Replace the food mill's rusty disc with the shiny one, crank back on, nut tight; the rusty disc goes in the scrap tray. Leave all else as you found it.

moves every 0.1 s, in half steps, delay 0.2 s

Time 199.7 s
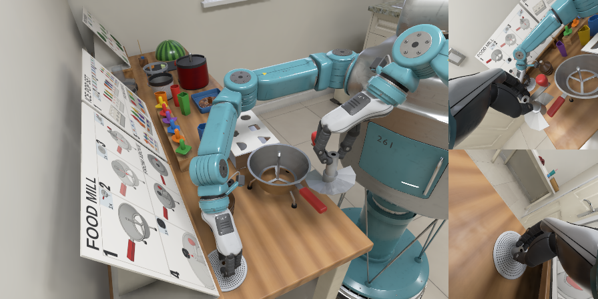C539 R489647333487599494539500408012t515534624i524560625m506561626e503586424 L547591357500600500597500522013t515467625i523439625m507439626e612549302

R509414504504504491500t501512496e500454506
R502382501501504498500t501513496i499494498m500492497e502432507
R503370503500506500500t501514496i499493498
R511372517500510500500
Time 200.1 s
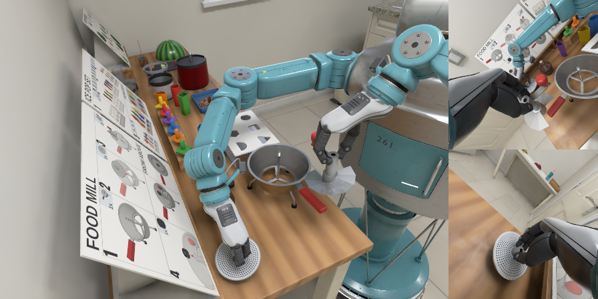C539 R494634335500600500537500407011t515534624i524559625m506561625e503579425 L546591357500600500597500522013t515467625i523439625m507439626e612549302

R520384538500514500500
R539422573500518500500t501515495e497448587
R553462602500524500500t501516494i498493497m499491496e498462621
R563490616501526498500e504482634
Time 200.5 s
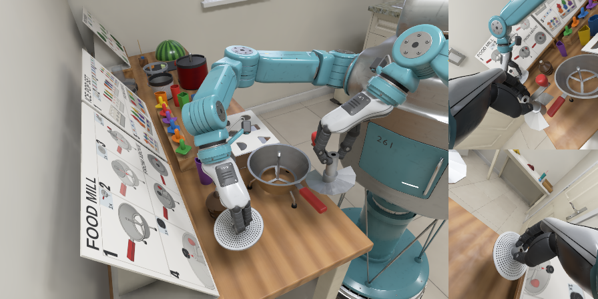C539 R497609341499600500530500405011t515534624i524559625m507561626e502566436 L547591357500600500597500522013t515467625i523439625m507439626e612549302

R561498609501526498500t501516495e514494621
R542500570501516498500e512498575
R516502525
hold
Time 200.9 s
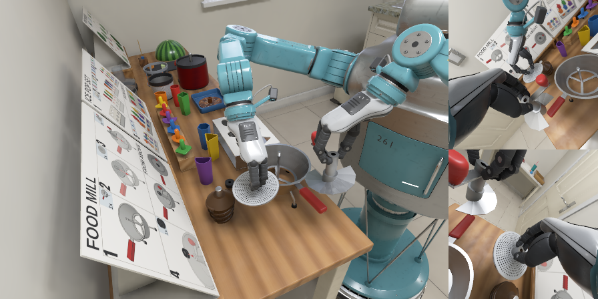C539 R509606364499600500512500401011t515534624i524559625m506561625e504564460 L547591357500600500597500522013t515467625i523439625m507439626e612550302

R500502500
hold
R500500500
R501500496 L501500496 B500500498
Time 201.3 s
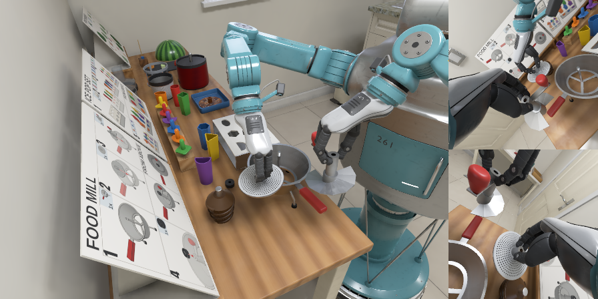C539 R510607365500600500511500401011t515534624i524559625m506561625e504564460 L547591357500600500597500522013t515467625i523439625m507439626e612549302

R504498491500498500500 L505500493500498500500 B500500496
R506498485500496500500 L508498490500496500500 B500500493
R508500479500496500500 L509498486500496500500 B500500489
R509500476500496500500 L512498485500494500500 B500501486
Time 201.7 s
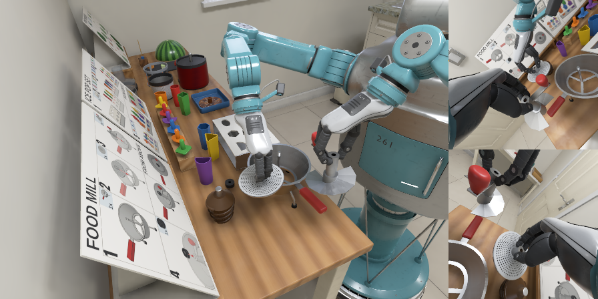C539 R510607364500600500512500401011t515534624i524559625m506561625e505563460 L547591357500600500597500523013t515467625i523439625m507439626e612549301

R513500473500494500500 L513500482500492500500 B500501484
R514498469500492500500 L518498477500492500500 B501500482
R515500465500492500500 L518500475500492500500 B501500481
R516500463500490500500 L518500475500492500500 B500501479
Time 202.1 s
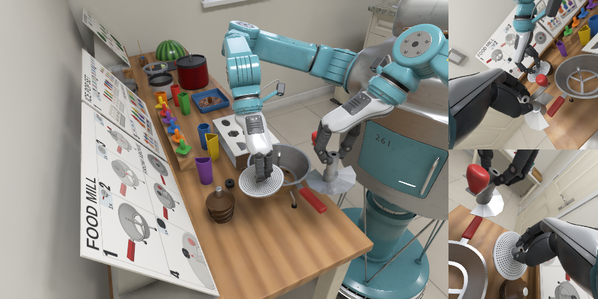C539 R510607365500600500511500401011t515534624i524559625m506561625e506563460 L547591357500600500597500523013t515467625i523439625m507439626e609550300

R520498460499490502500 L519498473500492500500 B500501478
R520498460499490502500e500490461 L522498472500490500500 B500500477
R517500462500492500500e499490463 L520500471500490500500 B501500478
R517500462498492499500e498494461 L521500474498492499500 B501501478
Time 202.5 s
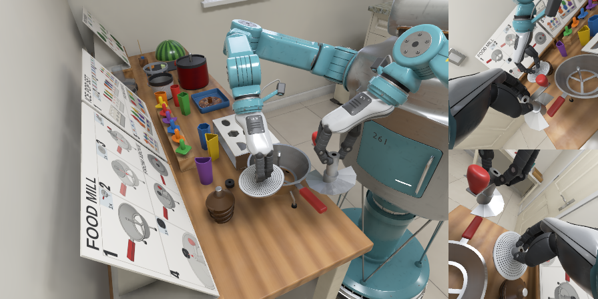C539 R510607364499600500512501401011t515534624i524559625m506561625e508562460 L547591357500600500597500523013t515467625i523439625m507439626e606550298

R519500462498492499500 L521498474500492500500 B500501479
R517500466500492500500 L518498475501490498500 B500500480
R514500469500492500500 L514498480501492498500 B500500482
R511500472500492500500 L513500482500494500500 B500501484
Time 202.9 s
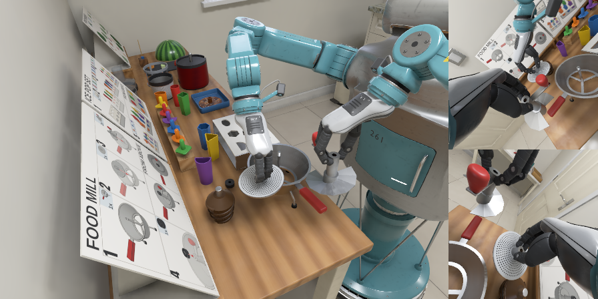C539 R510607365500600500511500401011t515534624i524559625m506561625e510561460 L547591357500600500597500523013t515467625i523439625m507439626e603550296

R511500476500494500500 L513500483500494500500 B500501487
R510498480500496500500 L512498485 B500500489
R505498487 L505498491500498500500 B500500492
R503500493500498500500 L504500495500498500500 B500500495
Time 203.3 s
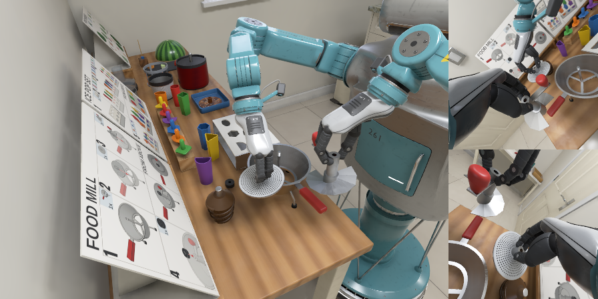C539 R510607364500600500511500401011t515534624i524559625m506561625e511561459 L547591357500600500597499523013t515467625i523439625m507439626e601550295

hold
R501500498
hold
hold
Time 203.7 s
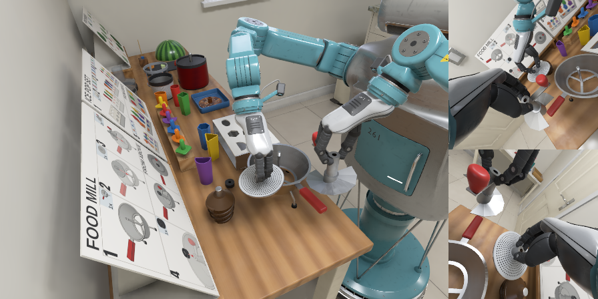C539 R510607364500600500511500401011t515534624i524559625m506561625e512561459 L547591357500600500597499523013t515467625i523439625m507439626e600551295

R505500508500502500500
R526498551500512500500
R547498595500522500500
R562498618498526499500e531486621
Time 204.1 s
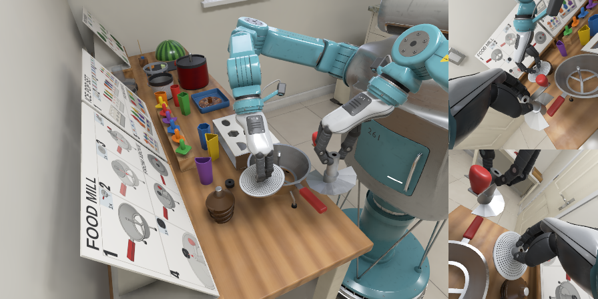C539 R512607368500600501508501400011t515534624i524559625m506561625e512560464 L547591356501600501597499523013t515467625i523439625m507439626e600551295

R564500612498526499500e538492613
R551506586501520498500e533500588
R533512558503514499500
R515510529
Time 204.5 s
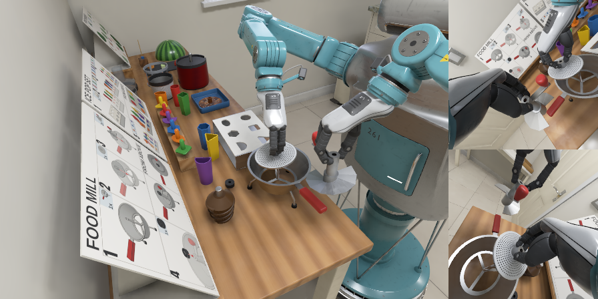C539 R524607390500600499490499400011t515534624i524559625m506561625e519559487 L547591357500600500597499523013t515467625i523439625m507439626e600551295

R505504510
hold
hold
R503506499502500511500
R505512498503500525500
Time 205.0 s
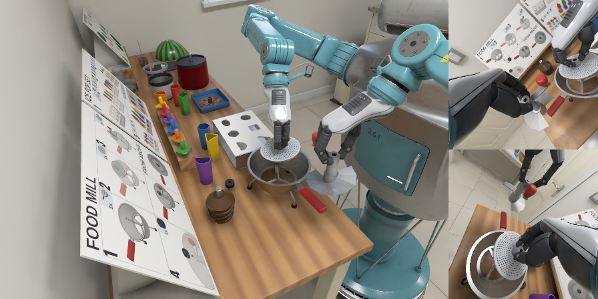C539 R526609394500600500488500401011t515534624i524559625m506561625e520560490 L547591357500600500597499523013t515467625i523439625m507439626e600551295

R505514498503500527500
R503514499503500520500
R502518501
R502524501 Lt501481493i499510496m499511495
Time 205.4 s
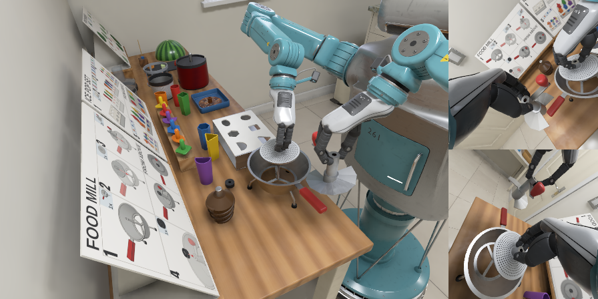C539 R526611394485599502487500401011t515534624i524559625m506561625e520557488 L547591357500600500597499523013t515467625i523439625m507439626e600551295

R500540500
R500556500e489520496
R500568500e486526491
R499572497e483532489
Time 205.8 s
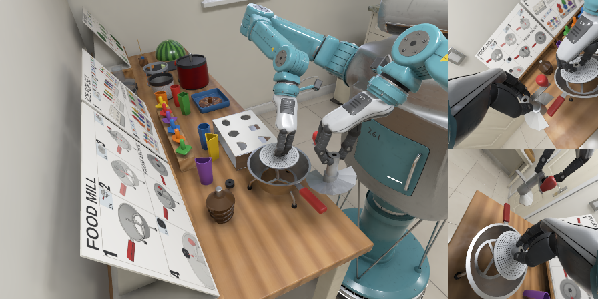C539 R526618394483598503487500401011t515534624i524559625m506561625e518560486 L547591357500600500597499523013t514467624i524440625m506439626e600550295

R498570499
R500560500
R500544500
R500528500
